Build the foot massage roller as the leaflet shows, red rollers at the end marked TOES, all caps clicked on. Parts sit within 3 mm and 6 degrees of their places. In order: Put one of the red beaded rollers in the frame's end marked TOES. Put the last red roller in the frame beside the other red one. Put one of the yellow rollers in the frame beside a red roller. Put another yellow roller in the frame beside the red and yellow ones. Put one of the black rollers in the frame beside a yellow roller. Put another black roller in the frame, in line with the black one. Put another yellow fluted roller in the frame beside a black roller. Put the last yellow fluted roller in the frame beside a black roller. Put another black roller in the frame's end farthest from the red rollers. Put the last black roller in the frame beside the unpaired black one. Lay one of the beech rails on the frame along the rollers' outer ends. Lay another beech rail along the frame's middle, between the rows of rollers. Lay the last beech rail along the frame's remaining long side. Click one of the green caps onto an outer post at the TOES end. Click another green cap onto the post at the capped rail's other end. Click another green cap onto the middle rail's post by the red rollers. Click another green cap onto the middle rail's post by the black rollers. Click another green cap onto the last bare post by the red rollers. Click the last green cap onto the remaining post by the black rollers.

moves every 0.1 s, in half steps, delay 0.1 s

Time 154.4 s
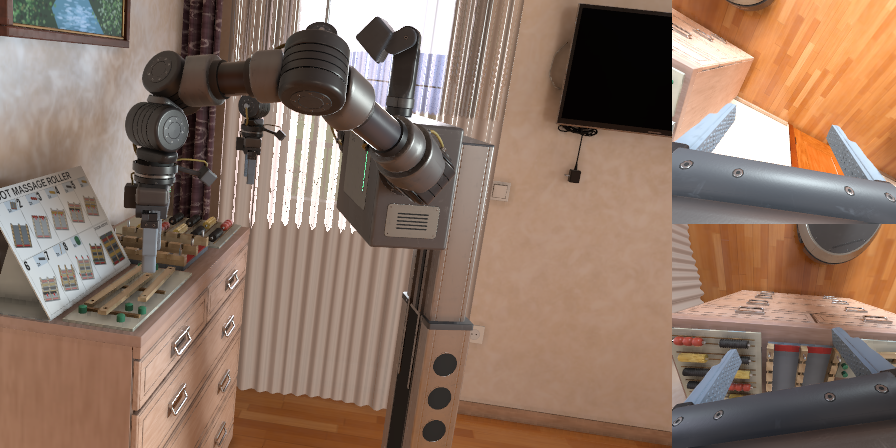C514 R446595717500600500520500402110e488490749 L433591501500600500520500402110e493509492

hold
R500494500 L500494500
R500482500e500482500 L500482500e500482500
R500466500e499466501 L500466500e500466500
R501452501e500454500 L501452501e500454500
R503444500e507450499 L503444500e501450501
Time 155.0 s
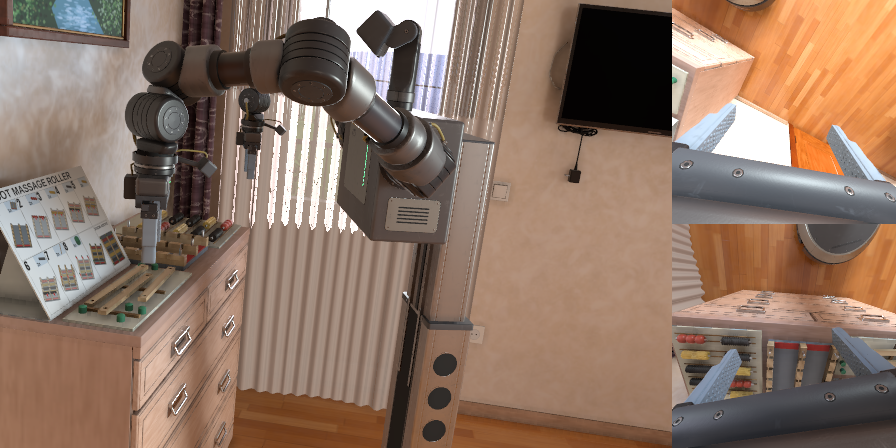C514 R446590717500600500520500402110e489487749 L433586501500600500519500402110e493505492

R500448500e504452499 L500448500e501452501
R500456500e500456500 L500454500e500456500
R500458500e499456499 L500458500e500458500
R500456500e500456500 L500456500e500456500
R500460500e497458500 L500462500e500458500
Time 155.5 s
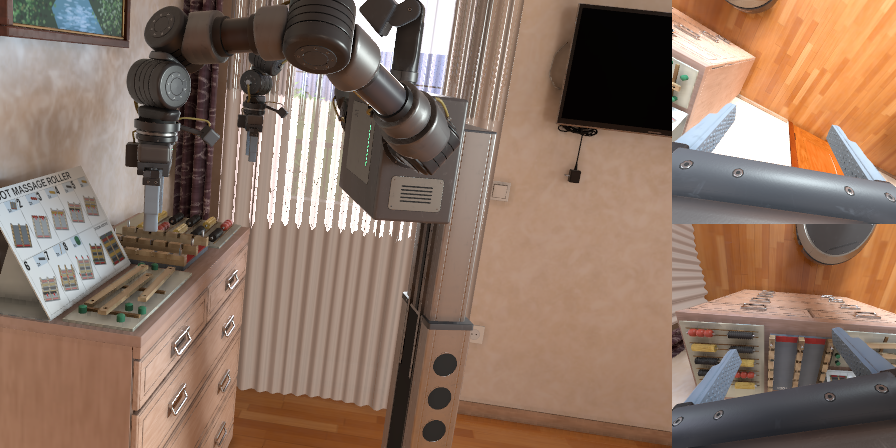C514 R446576718500600500520500402110e490472748 L433572501500600500519500402110e493491492

R500472500e491466503 L500472500e497464497
hold
R500498500
R500500500 L500500500
hold
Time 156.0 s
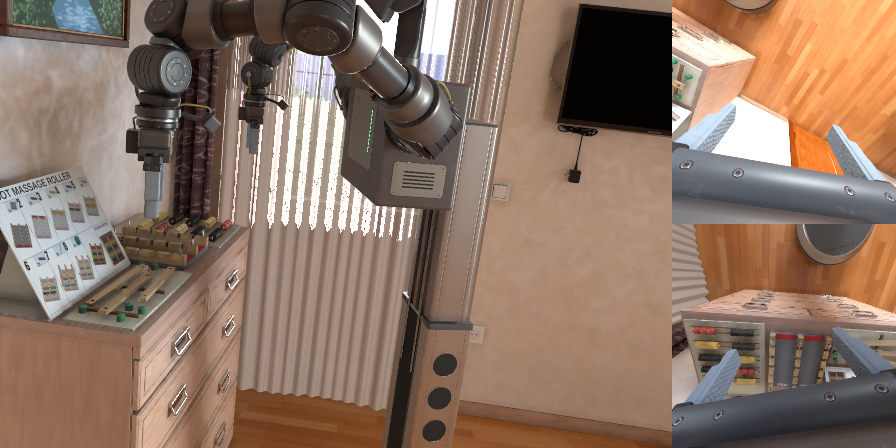C514 R446572718500600500520500402110e488468749 L433569502500600500520500402110e493487492

hold
hold
B500500498
B500500493
B500500487
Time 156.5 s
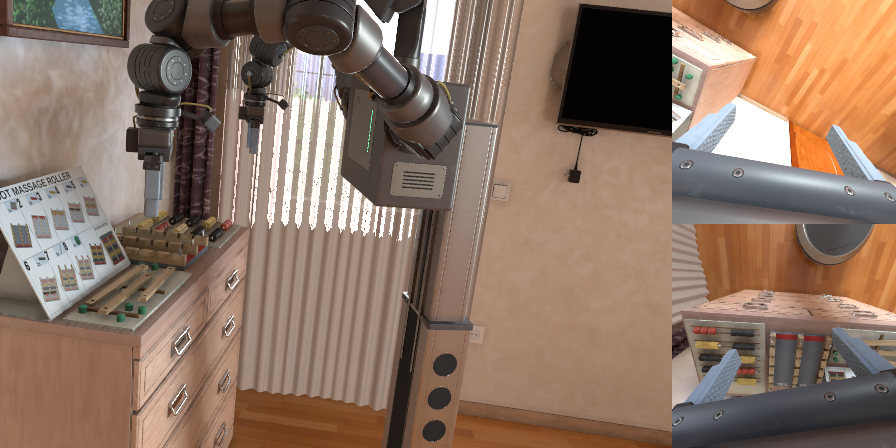C514 R447572718500600500519500402110e489468749 L433569502500600500519500402110e493487492

B500500480
L500498503 B500500473
B500500466
R503500503 B500500460
L499500501 B500500454
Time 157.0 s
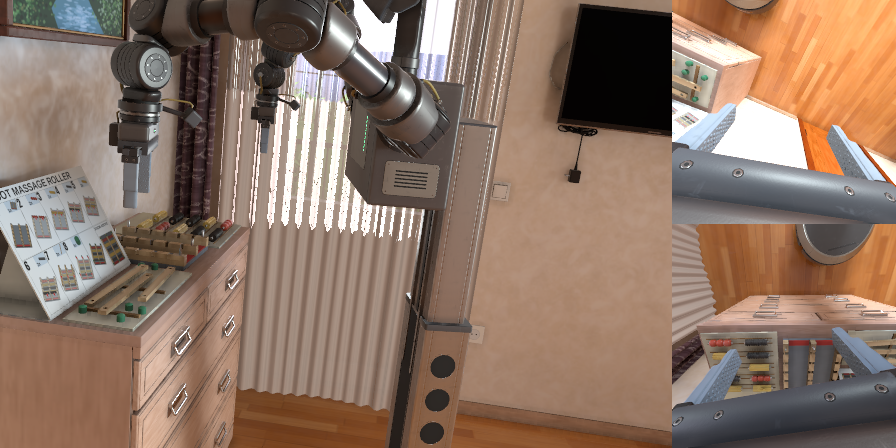C514 R456572727500600500510500400110e499468754 L422569514500600500510500400110e482487497

L499500501 B500500448
B500500443
B500500439
R501500501 B500500434
L501498501 B500500430
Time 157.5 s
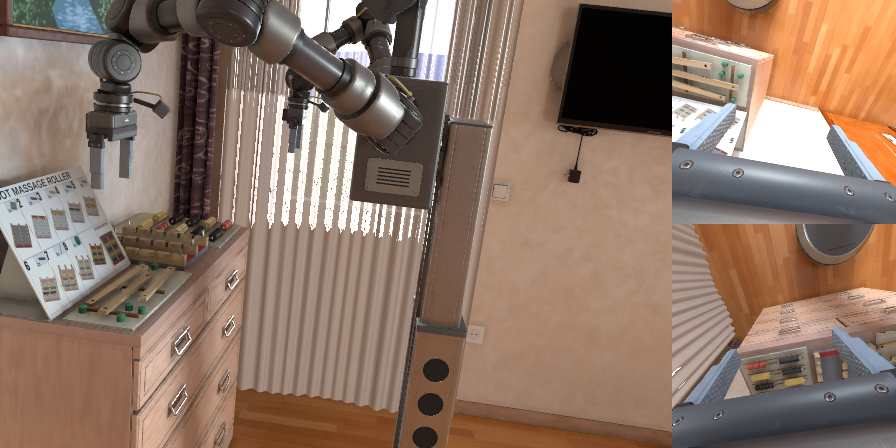C514 R480572745500600500489500401110e526468762 L401569543500600500489500401110e458487514

B500500426
B500500422
L500500503 B500500420
B500500418
R503498500 B500500416
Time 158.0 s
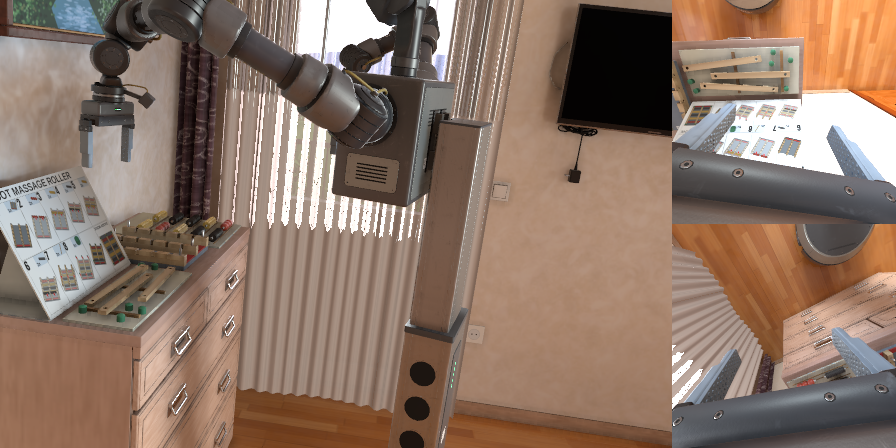C514 R517572761500600500461500408110e565468764 L385569590500600500461500408110e432487544

B500500415
B500500413
R501500499 B500500414
B500500415
B500500415
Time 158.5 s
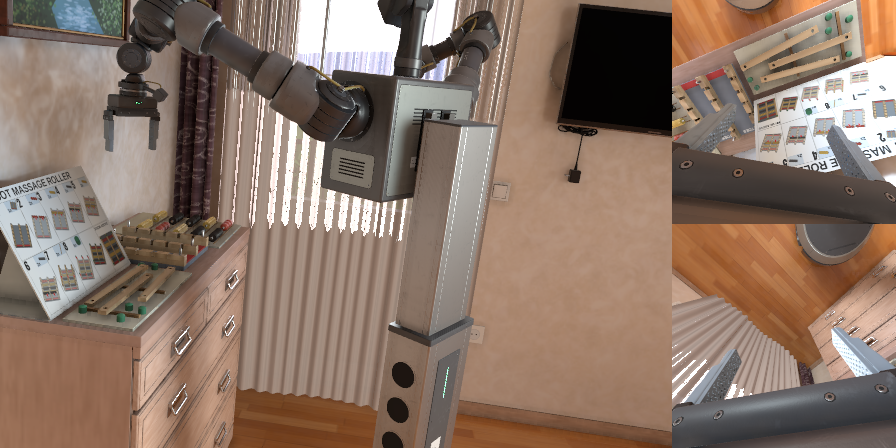C514 R562572765500600500434500424110e609468752 L383569644500600500434500425110e413487586

B500500417
B500500420
B500500422
B500500424
B500500428
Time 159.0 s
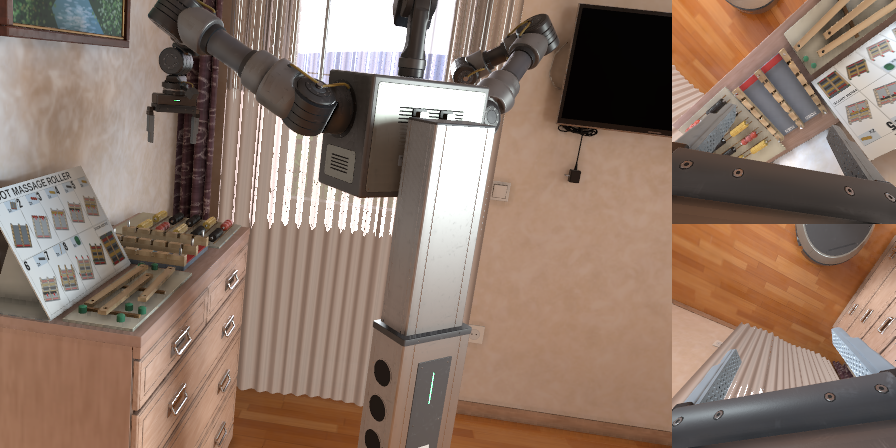C514 R604572756500600500415500448110e645468729 L397569694500600500415500448110e408487630

L500498497 B500500433
B500500437
B500500442
B500500447
R497500500 L499500499 B500500452
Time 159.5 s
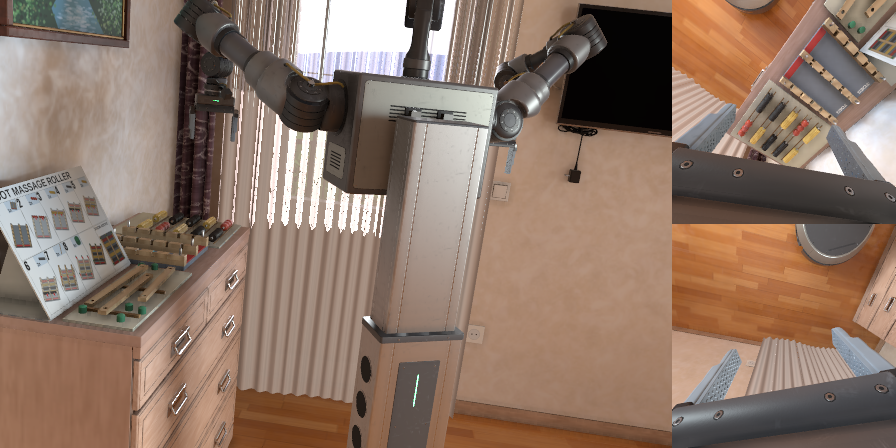C514 R634572740500600500405500469110e668468703 L418569729500600500405500469110e414487665

B500500458
B500500465
R499498501 B500500471
L497500497 B500500477
B500500484
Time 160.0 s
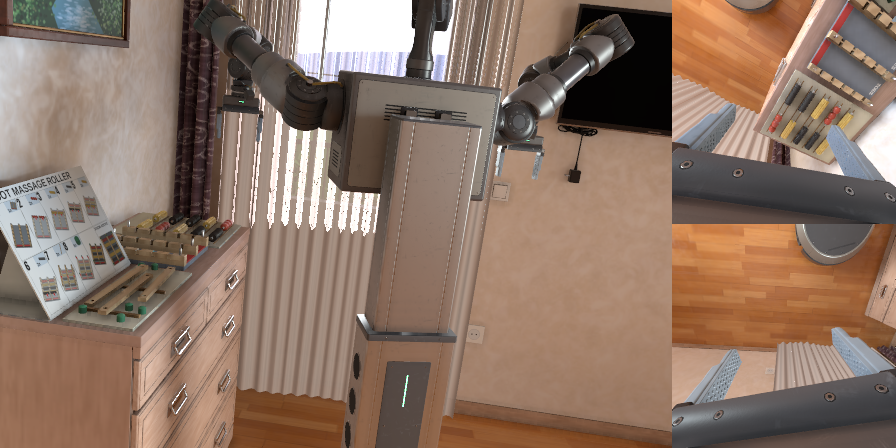C514 R649572728500600500402500483110e679468686 L434569746500600500401500483110e421487686

R497500500 L497500497 B500500491
B502500497
L497502500 B509500502
B520500505
B532500507
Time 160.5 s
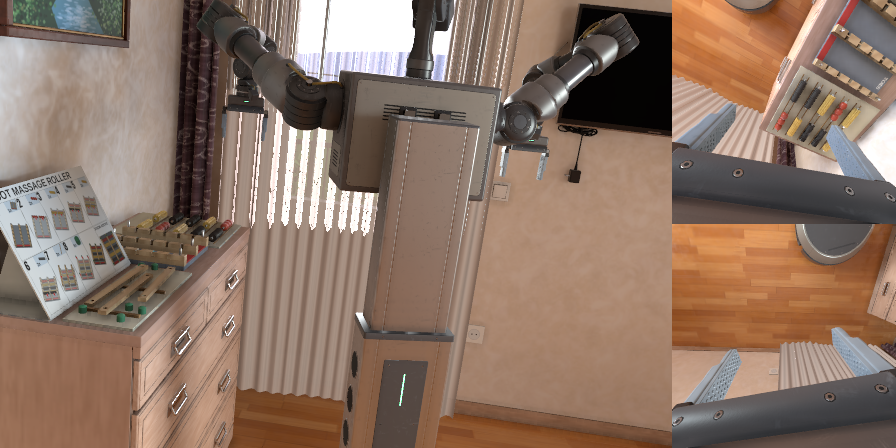C514 R650572727500600500401500485110e680468684 L435568750500600500401500485110e423487691

B542500509
B552501512
B558501513
B563501513
B566501513
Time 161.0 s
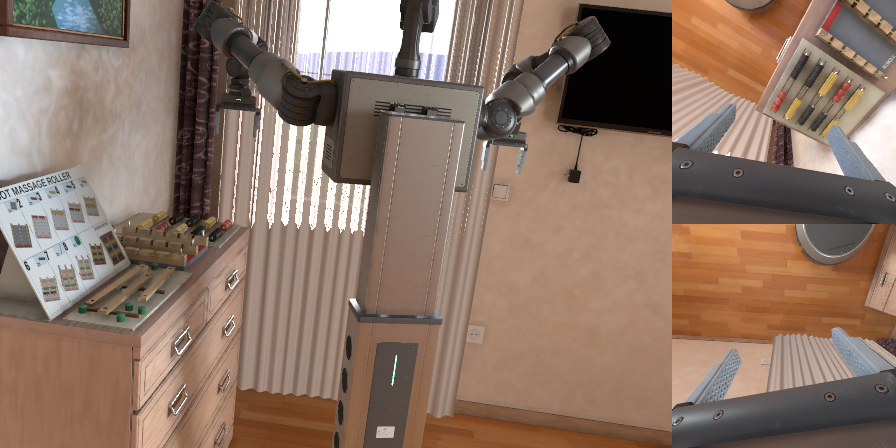C514 R642572758500600500402500481110e674468712 L426569772500600500402500481110e416487709

L500498497 B567501514
B564501512
B561501512
B554501511
B545500509
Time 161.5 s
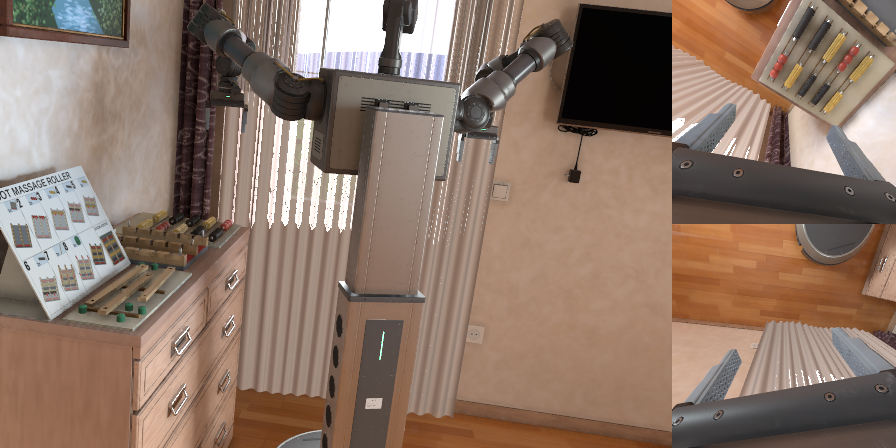C514 R629572796500600500403500476110e663468751 L413569799500600499403500476110e406487736

B535500506
B524500505
B512500504
hold
hold
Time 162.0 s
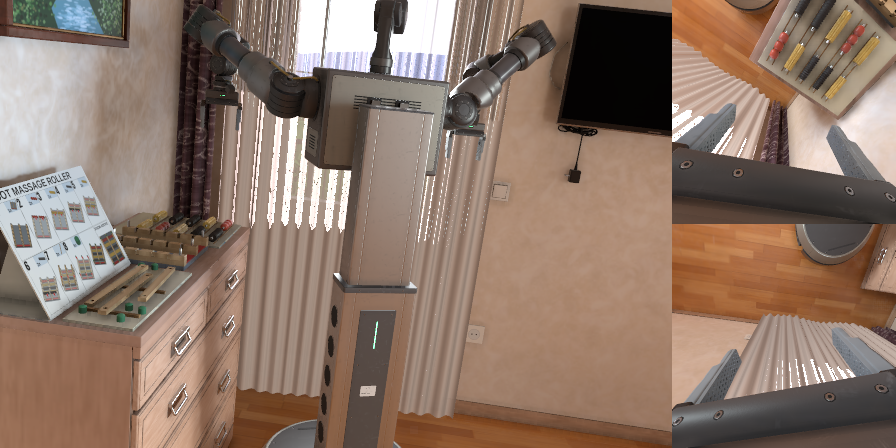C514 R623572812500600500403500474110e657468770 L407569810500600499403500474110e401487749

hold
hold
hold
hold
hold
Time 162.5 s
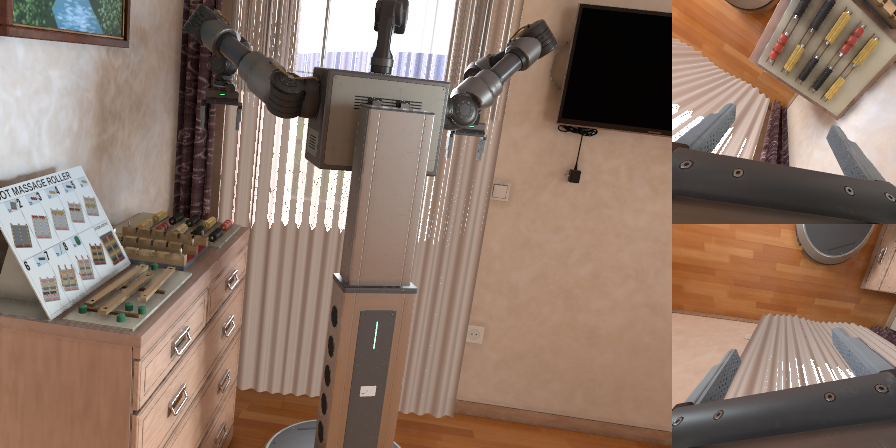C514 R623572811500600500403500474110e657468770 L407569810500600500403500474110e401487749

hold
L495514486500502500460
L485532476500504500460
L472558463500508500460
L461574451500510500460
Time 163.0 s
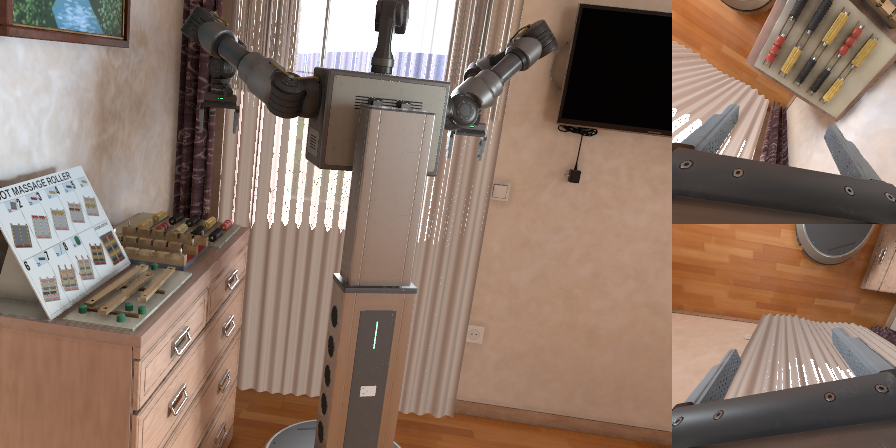C514 R624572810500600500403500474110e657468770 L405573806500600500403500476096e399489747

L457586441500512500460
L457588439501514499471
L458590437500514500500
L460586439500512500500e454570447
L458588437500512500500e457574444
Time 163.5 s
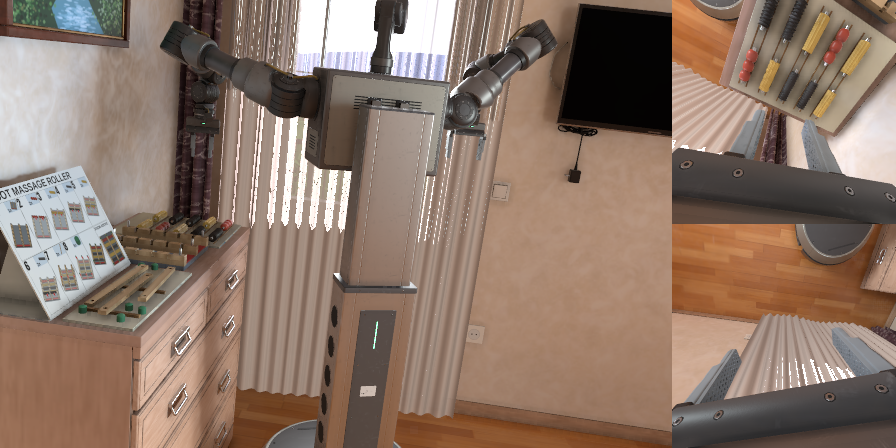C514 R623572810500600500403500474110e657468770 L395595791500600500401500487046e387501736

L457588439500512500500e464574446
L456590440500512500500e470570446
L457590439500512500500e474568444
L457586439501512501500e481558449
L458588437501514501500e482558447
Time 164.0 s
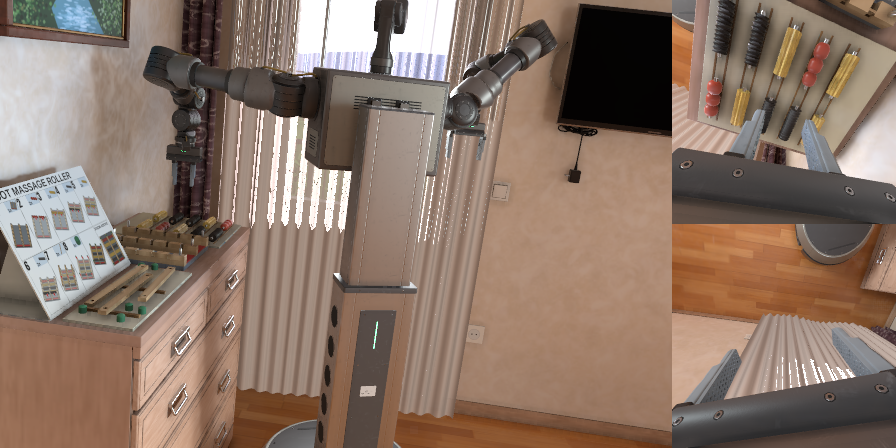C514 R623572810500600500403500474110e657468770 L383621774500600500400500500046e377523720

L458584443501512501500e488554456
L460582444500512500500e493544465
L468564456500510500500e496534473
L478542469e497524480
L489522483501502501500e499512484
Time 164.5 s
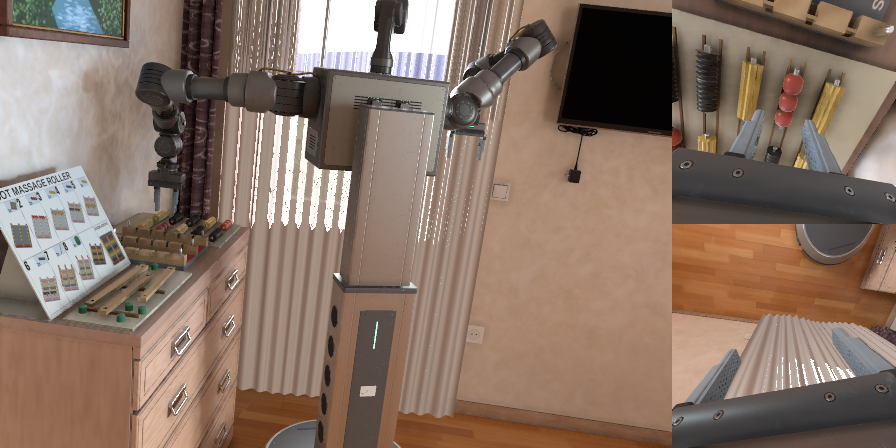C514 R623572810500600500403500474110e658468770 L374638762500600500400500509046e376532713

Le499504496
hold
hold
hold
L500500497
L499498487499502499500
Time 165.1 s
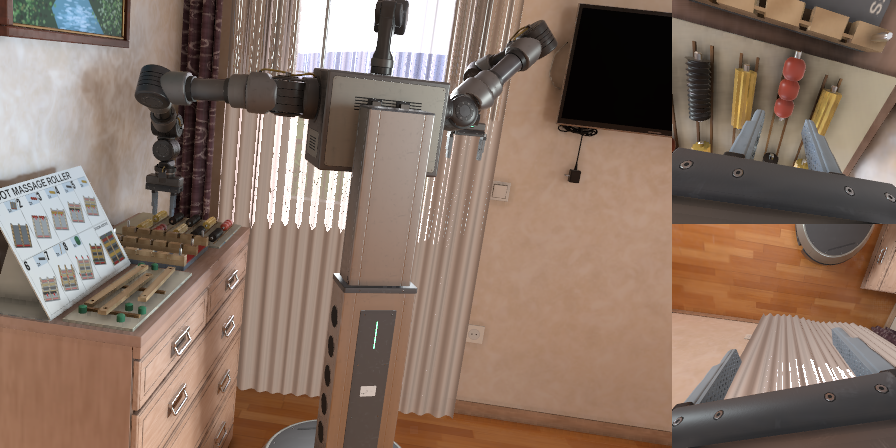C514 R623572811500600500403500474110e657468770 L373640761500600500400500509046e376534711

L498494475496502499500
L496500467
L498506466496500501500
L497508477
hold
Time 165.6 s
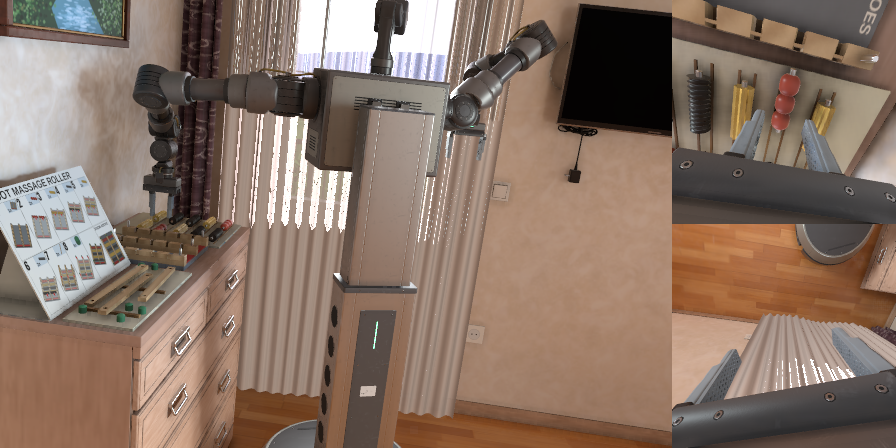C514 R623572810500600500403500474110e657468770 L373640754500600497400500510046e375534707

L500500500499500499500
hold
hold
L501514499
L501530499
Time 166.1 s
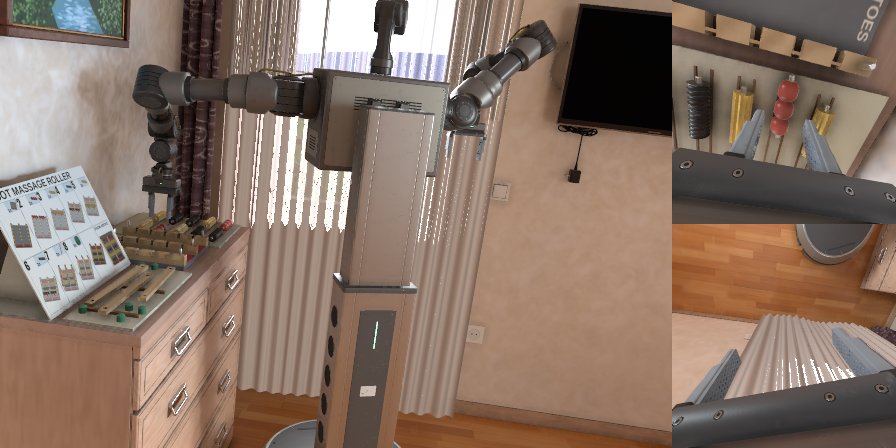C514 R623572811500600500403500474110e657468770 L373640754500600497400501510046e375534707

L500544500501500501500
L500550500
L500544500
L500532500
L500516500
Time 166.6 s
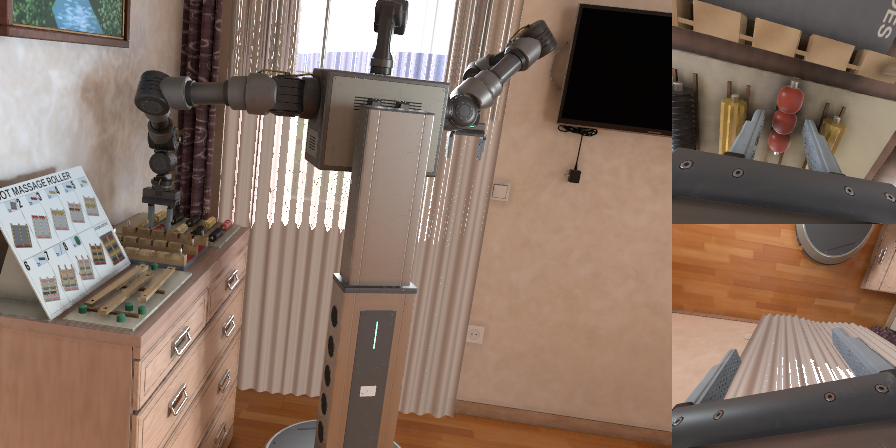C514 R623572811500600500403500474110e657468770 L373651754500600497400500510046e376539712

hold
hold
L500498500500500500460
L500498500500500500460
L500500500500500500460
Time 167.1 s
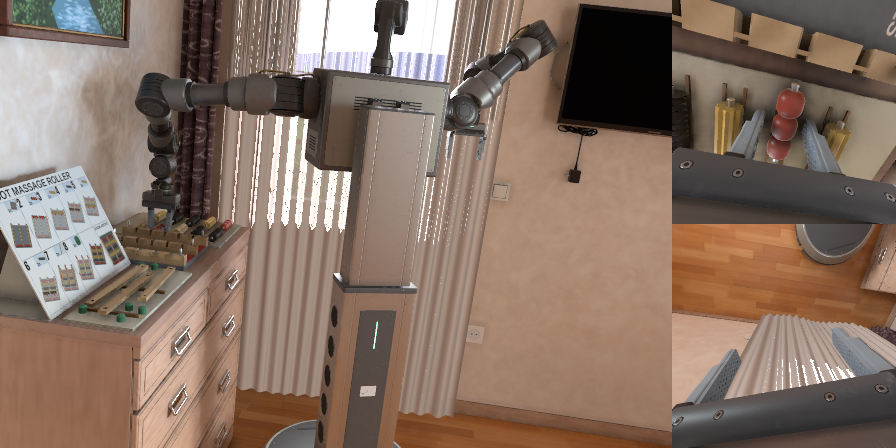C514 R623572810500600500403500474110e657468770 L373653754500600497400500510035e376540712

L500500500500500500472
hold
hold
L500482500
L499460499
L496438487
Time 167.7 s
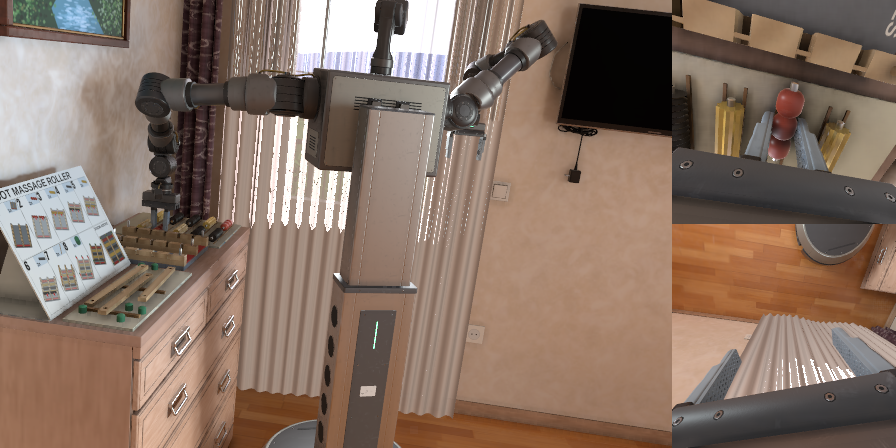C514 R623572811500600500403500474110e657468770 L373650754500600497400500510026e376538710

L492428469
L482442436
L473468409501502499500
L467488395
L468498392
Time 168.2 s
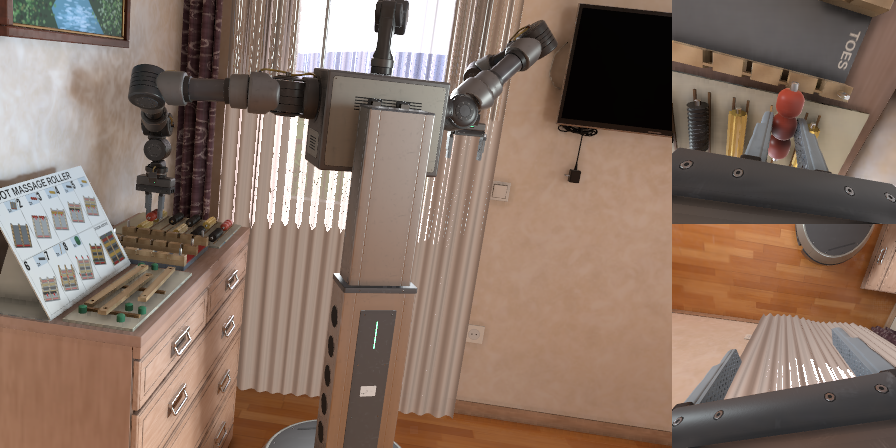C514 R624572811500600500403500474110e657468770 L369637739500600498401500511026e375533688

L468500392
L469500394
L469498394
L469500394
L472504405501500501500e526500432
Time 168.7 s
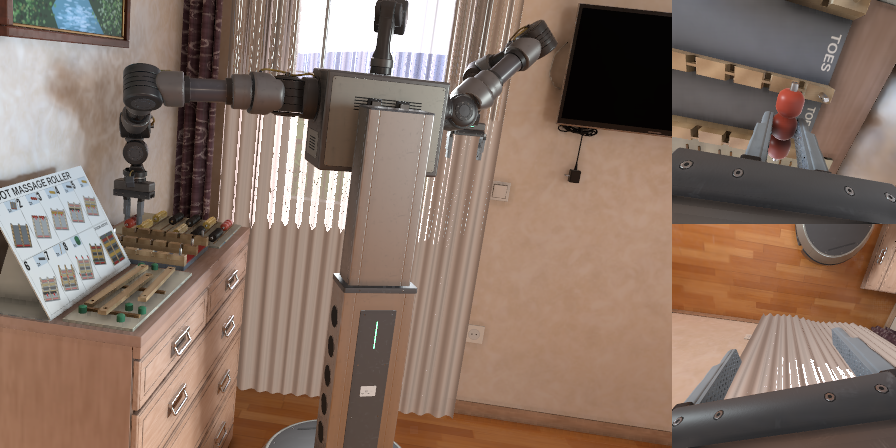C514 R623572811500600500403500474110e657468770 L361637714500600498401501511026e379532669

L474512419e522506445
L482524447e513506473
L490532470e500504500
L496522490
L500508497
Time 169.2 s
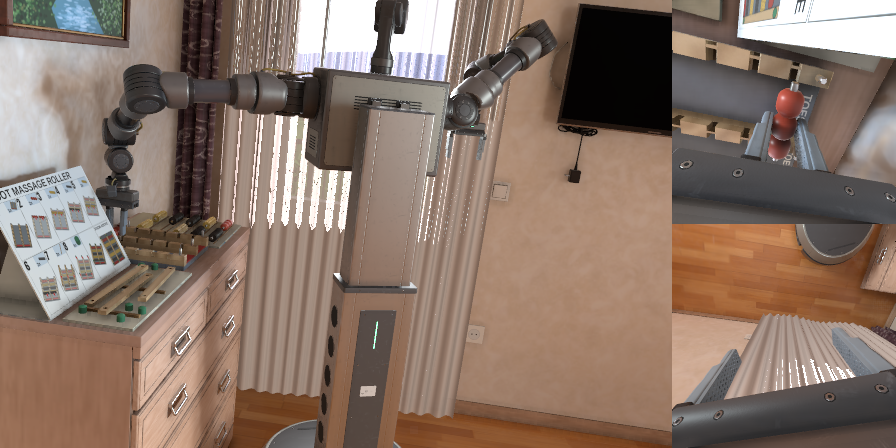C514 R623572810500600500403500474110e657468770 L356642697500600499401500511026e383533659

hold
hold
hold
L500506497
L500512497499502499500
